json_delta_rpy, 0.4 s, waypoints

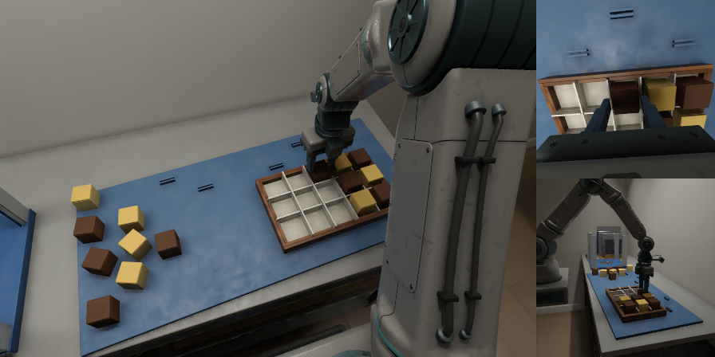R 534 -141 89, 0 0 -100, 4 -100 0, 47. Base. Camera 130 134 696, 54 -18 -82, -31 -95 1

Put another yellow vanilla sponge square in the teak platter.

{"arm": {"position": {"x": 1.7, "y": 51.5, "z": 61.3}, "rotation": {"roll": 0.0, "pitch": 0.0, "yaw": -0.5}, "grip": 0.49}}
